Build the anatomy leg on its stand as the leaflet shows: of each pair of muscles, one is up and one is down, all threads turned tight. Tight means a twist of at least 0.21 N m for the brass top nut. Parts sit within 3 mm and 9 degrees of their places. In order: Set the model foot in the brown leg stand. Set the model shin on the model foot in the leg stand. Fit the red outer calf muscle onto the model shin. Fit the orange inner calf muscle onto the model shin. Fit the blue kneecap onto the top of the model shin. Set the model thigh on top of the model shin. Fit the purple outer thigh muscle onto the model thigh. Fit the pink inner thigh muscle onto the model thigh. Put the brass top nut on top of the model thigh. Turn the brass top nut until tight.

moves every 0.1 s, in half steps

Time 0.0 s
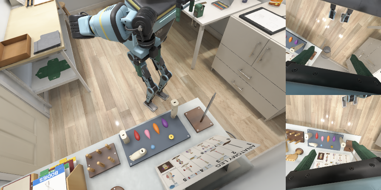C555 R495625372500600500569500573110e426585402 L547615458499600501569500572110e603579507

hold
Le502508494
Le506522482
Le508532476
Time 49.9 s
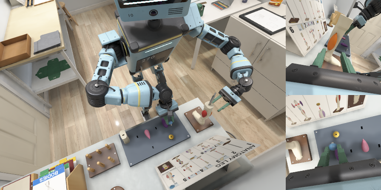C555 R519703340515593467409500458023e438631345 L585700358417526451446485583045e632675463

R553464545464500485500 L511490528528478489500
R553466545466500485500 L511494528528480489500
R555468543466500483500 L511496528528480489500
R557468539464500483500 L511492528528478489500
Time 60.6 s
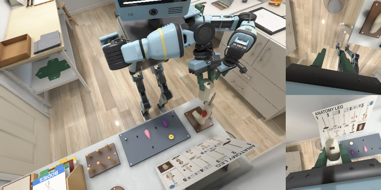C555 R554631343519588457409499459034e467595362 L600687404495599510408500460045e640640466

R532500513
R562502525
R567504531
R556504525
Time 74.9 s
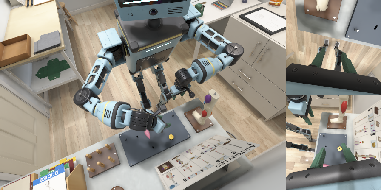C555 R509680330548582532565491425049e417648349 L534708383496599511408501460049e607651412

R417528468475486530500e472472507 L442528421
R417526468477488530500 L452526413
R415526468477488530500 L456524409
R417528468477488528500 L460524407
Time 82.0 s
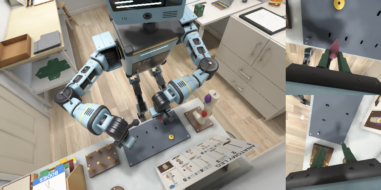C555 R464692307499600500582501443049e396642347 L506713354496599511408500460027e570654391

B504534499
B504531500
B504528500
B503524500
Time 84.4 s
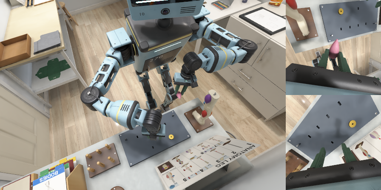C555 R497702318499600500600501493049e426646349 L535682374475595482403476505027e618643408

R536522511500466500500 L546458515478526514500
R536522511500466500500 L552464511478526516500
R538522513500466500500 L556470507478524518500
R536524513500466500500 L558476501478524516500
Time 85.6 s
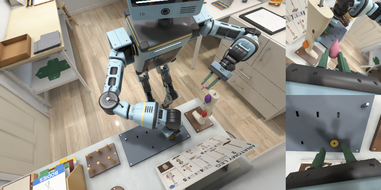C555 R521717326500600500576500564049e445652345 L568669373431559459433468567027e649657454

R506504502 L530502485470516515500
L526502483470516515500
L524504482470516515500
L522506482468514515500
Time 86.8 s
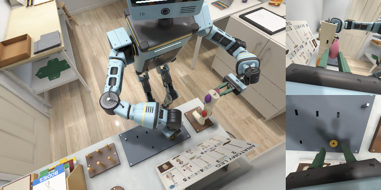C555 R521717326500600500576500565049e446653345 L581672364409509461460499592027e641681461

hold
hold
R502522500 L496494484
R502544498 L493488470
R500548498 L491488466498500498500
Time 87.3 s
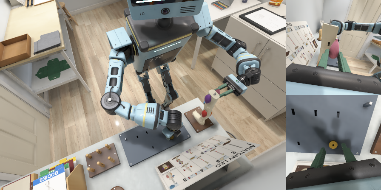C555 R521722326499600501576500565049e447655345 L580670361408510461461499592027e640681457

R498536498 L491490470
R500522502 L490492478
R500512502500498500460 L490496486
R500506500500498500460 L490498492
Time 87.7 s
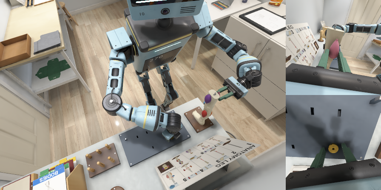C555 R521727326500600501576500565045e447658346 L578669356409510461460500592027e639680452

R500504500500500500460 L488498494
R500502500500500500469 L486498494
L486500494
L488500494
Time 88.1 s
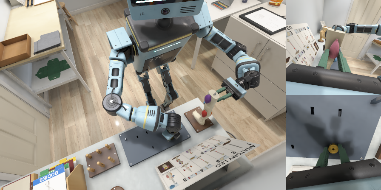C555 R521727326500600501575500566029e447658346 L575669355409510461460500592027e638681450

L490500496
L492500496
L492500496
hold
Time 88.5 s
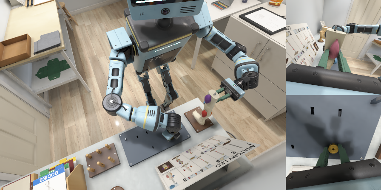C555 R521727326500600501575500566029e447658346 L573669354409510461460500592027e637681449

hold
R500478500
R502454500 L500500500500500502518
R512428504500496498500
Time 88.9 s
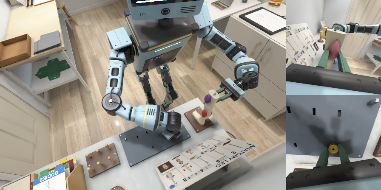C555 R521724326500600500575500566029e447656345 L573669354409510461460500592027e637681449

R520416510500492500500 L498500500500500500500
R528406515500488500500 L500500500
R534400519500486500500
R534400519500484500500
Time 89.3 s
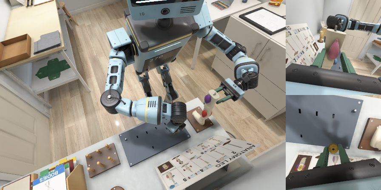C555 R526703329500600500570500572029e450647344 L573669353409510461460500592045e637681449

R534400519500484500500 L504500502
R534402519500484500500 L518500508
R534402517500486502500 L536500517
R534400517500486502500 L547498527
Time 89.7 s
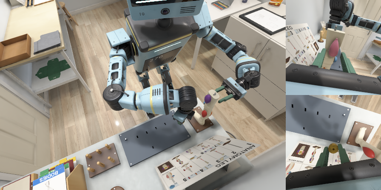C555 R533681333500600500561500579029e458637343 L577669355409510460460500592045e638681451

R534400519500484500500e542442507 L555494539
R536402519500484500500e542440511 L557488555
R540404521500484500500e544428517 L555486561e527478565
R550410525500484500500e556432523 L533490541
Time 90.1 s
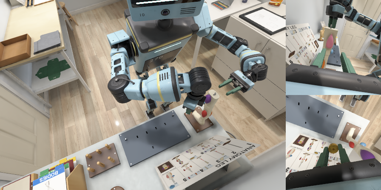C555 R541660337499600500551501586029e467623346 L589667366409510460460500592045e644678463

R563422529500482500500e565444529 L512494514
R577450534500482500500
R587468538500484500500
R595480544500484498500
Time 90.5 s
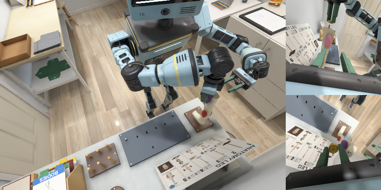C555 R557647344499600500539500592029e484614353 L590666368409509460460500592045e644677465

R589492542498486498500
R556500525498492500500
R518500506
hold
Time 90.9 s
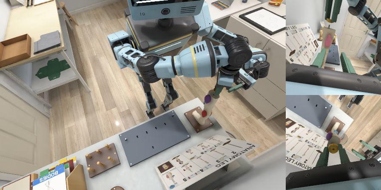C555 R570647350499600499533501594029e497613360 L591666368409509461460500592045e644677465

R498500498
hold
R502504500
R500508500
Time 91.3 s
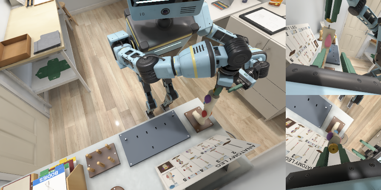C555 R570647350499600499533501594029e497613360 L591666368409509460460500592045e644677465

R498510500
R498508500
R500510500
R500512500
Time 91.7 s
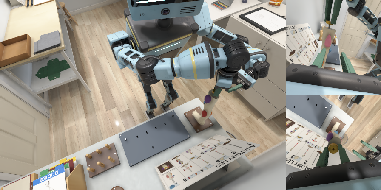C555 R570649350499600499533501594029e496614359 L590666368409510460460500592045e644677465

R500514500
R500516500
hold
hold
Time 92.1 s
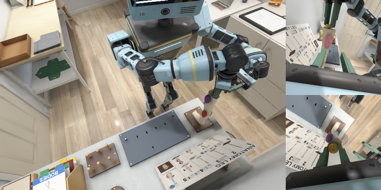C555 R570652350499600499533501594029e496616358 L590666368409510460460500592045e644677465

R500502500500544500500
R500502500500590500500
R500502500500610500500
R500502500500612500500
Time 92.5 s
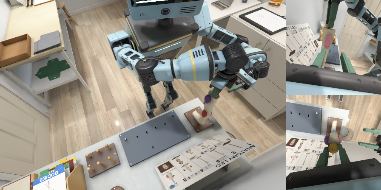C555 R570652350499600500577501564029e495615358 L590666368409510461460500592045e644677465

R500502500500610500500
R500502500500608500500
R500502500500608500500e496484504
R500502500500610500500
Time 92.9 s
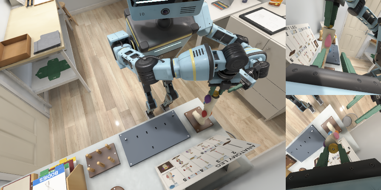C555 R570652350499600500599501488029e495613359 L590666368409510461460500592045e644677465

R500502500500610500500
R500502500500610500500
R500502500500608500500
R500502500500610500500
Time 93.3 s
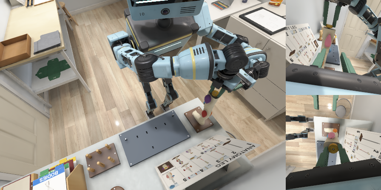C555 R570652350499600500559500419029e495611359 L590666368409510460460500592045e644677465

R500502500500610500500
R500502500500608500500
R502502500500608500500
R502500500500610500500
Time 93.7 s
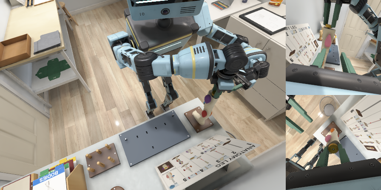C555 R570652350500600500491500400029e494609360 L590666368409510461460500592045e644677465

R502500500500610500500
R502500500500610500500e498482508
R502500500500610500500
R502500500500610500500
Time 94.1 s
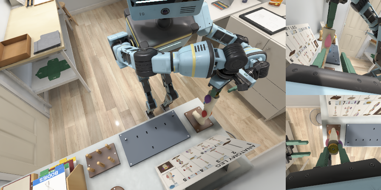C555 R570652350500600500415500448029e494606362 L590666368409510460460500592045e644676465

R502500500500610500500
R502500500500610500500
R502500500500610500500
R502500500500608500500
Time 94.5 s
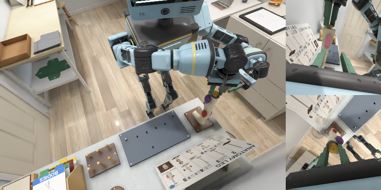C555 R570652350499600500404500528029e494603363 L590666368409510461460500592045e644676465

R502500500500608500500e502480514
R502500500500610500500
R502500500500610500500
R502500500500602500510
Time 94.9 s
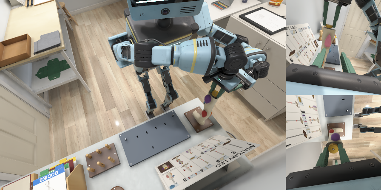C555 R570652350499600500455500589029e494599366 L590666368409510461460500592045e644677465

R502500500500564500500
R502500500500522500500
hold
R498498500500492500500
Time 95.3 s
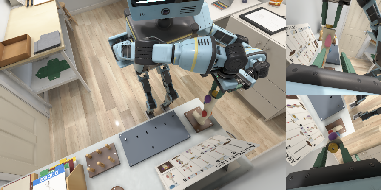C555 R570652350499600500481500598039e495598367 L591666368409509460460500592045e644677465

R498500500500454500500
R500500500500414500500
R500502500500394500500
R500500498500390500500
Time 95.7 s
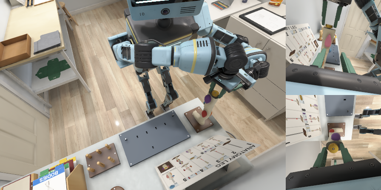C555 R570652350500600500434500575039e494600365 L590666368409510460460500592045e644677465

R500500500500390500500
R500500500500392500500
R498502500498392500500
R500500498498392500500e498510494
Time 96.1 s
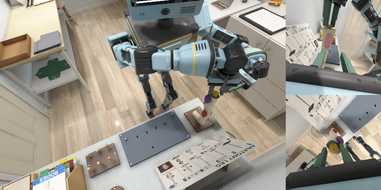C555 R570652350500600500401500513039e494604362 L590666368409510460460500592045e644677465

R500500500500390500500
R500500502500390500500
R500502500500390500500
R500502500500392500500
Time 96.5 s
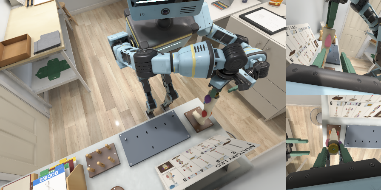C555 R570652350500600500430500428039e494607361 L590666368409510460460500592045e644677465

R500500500500390500500
R500500500500392500500
R500500500500390500500
R500500500498390500500e502504498
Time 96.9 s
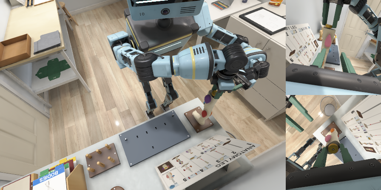C555 R570652350500600500505500400039e494610359 L590666368409510460460500592045e644677465

R500502500500390500500
R500500500500392500500
R500502500500390500500
R500500500500390500500
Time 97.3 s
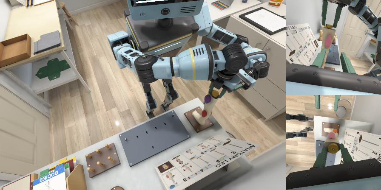C555 R570652350500600500577500436039e494612359 L590666368409510460460500592045e644676465

R500500500500390500500
R500500500500390500500
R500500500500392500500
R500500500500392500500
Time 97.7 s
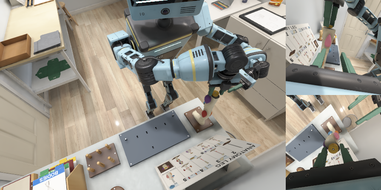C555 R570652350500600500600500502039e495614358 L590666368409510460460500592045e644677465

R500500500498390500500
R500500500500390500500
R500500500500390500500
R500502500500398500500
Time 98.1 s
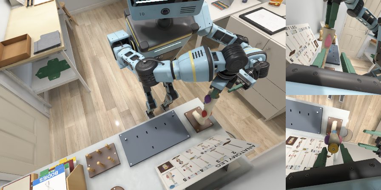C555 R570652350500600500566500575039e495616358 L590666368409510461460500592045e644677465

R500502500500436500500
R500500500
hold
hold
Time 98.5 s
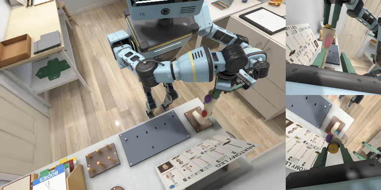C555 R570652350500600500533500594039e496617358 L590666368409510460460500592045e644677465

R500498500
R500498500500500500461
R500498500
hold
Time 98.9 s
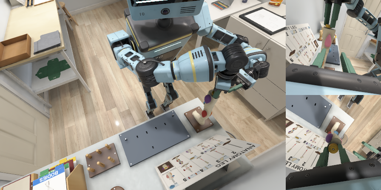C555 R570652350500600500533500594029e496617358 L590666368409510460460500592045e644677465

hold
R500498500500508500500
R500498500500546500500e500490502
R500498500500586500500
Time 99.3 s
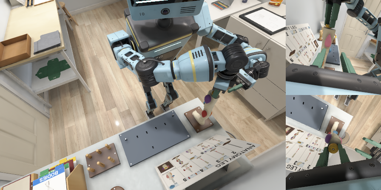C555 R570652350500600500554500584029e495616358 L590666368409510461460500592045e644676465

R500498500500606500500
R500498500500610500500
R500498500500608500500
R500498500500608500500
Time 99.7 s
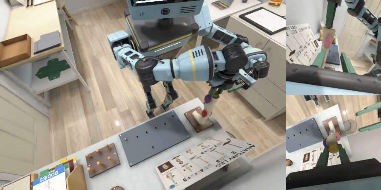C555 R570652350500600500596500529029e495615358 L590666368409510460460500592045e644676465

R500498500500610500500
R500498500500610500500e500486504
R500498500500610500500
R500498500500610500500
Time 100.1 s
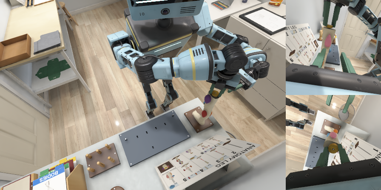C555 R570652350500600500586500449029e494612359 L590666368409510461460500592045e644677465

R500498500500610500500
R500498500500610500500
R502498500500610500500
R502498500500610500500e500482508
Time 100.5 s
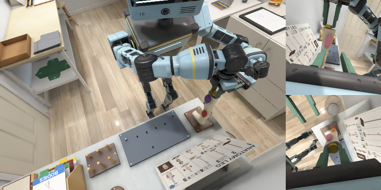C555 R570652350500600500511500401029e494611359 L590666368409510461460500592045e644677465

R502498500500610500500
R502498500500610498500
R502498500500610498500
R502498500500608500500
